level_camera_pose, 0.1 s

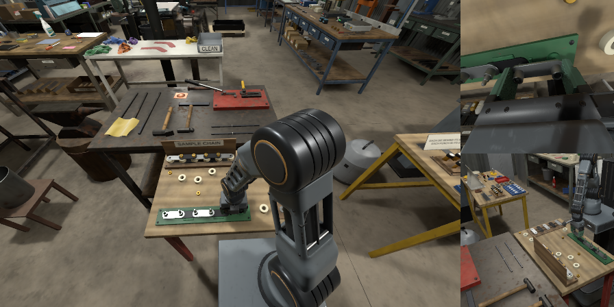R 13 669 289, 0 100 0, 100 0 5, 80. Base. Camera 724, 0 75 66, 100 0 0
R503667322500600500600500505080 B500500500

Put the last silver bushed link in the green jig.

R503671322500600500600500505069
